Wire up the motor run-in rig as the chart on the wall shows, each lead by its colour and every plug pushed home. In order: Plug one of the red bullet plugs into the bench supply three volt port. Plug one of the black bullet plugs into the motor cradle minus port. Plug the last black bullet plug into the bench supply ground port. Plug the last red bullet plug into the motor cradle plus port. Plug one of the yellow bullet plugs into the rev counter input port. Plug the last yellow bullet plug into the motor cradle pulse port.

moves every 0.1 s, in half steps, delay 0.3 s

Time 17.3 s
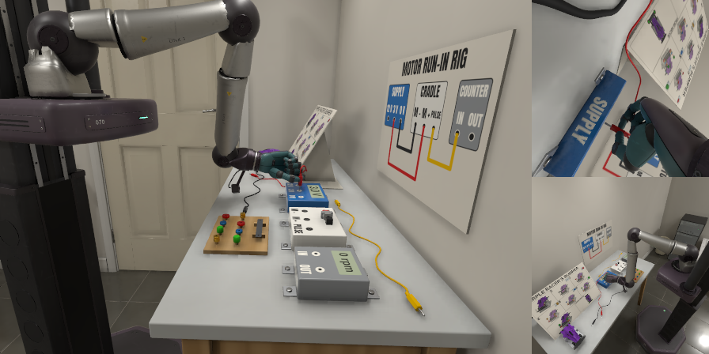C516 R528563452579522442559503581000t518536606i519555609m506545562r490543556l478542551e484466428

hold
R495502496
hold
hold
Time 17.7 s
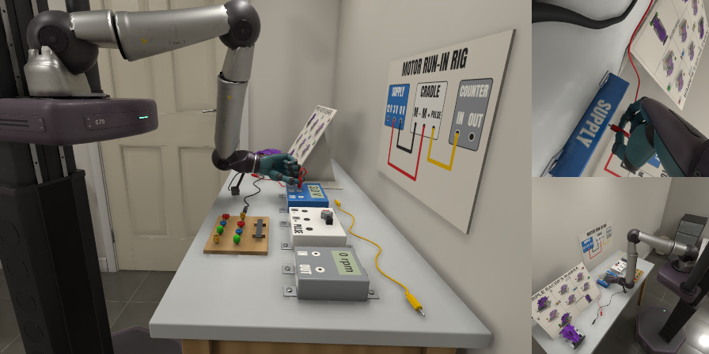C516 R527565452579522442559502581000t518536606i519555609m506545562r490543556l478542551e484468428

R495504496
R493506496
R493510496
R493514496
R493516496
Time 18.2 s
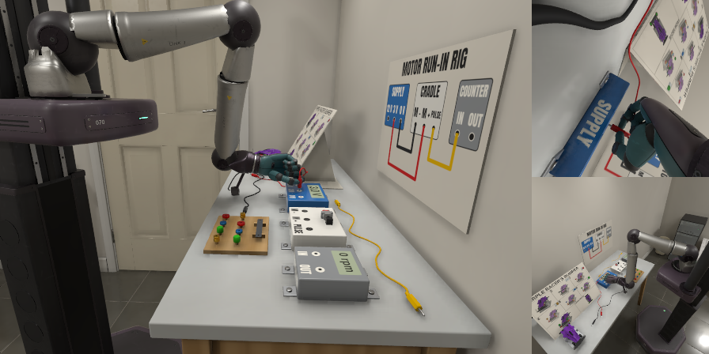C516 R527565452579522442559502581000t518536606i519555609m506545562r490543556l478542551e484468428

R493518496
R495520496
hold
R496516494
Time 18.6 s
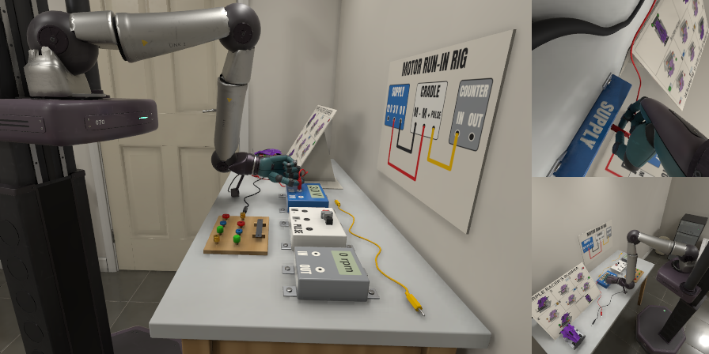C516 R527566452579521442559502581000t517536606i519556609m506545562r490543556l478542551e484469428

R494510494
hold
hold
R496502494
R497496497
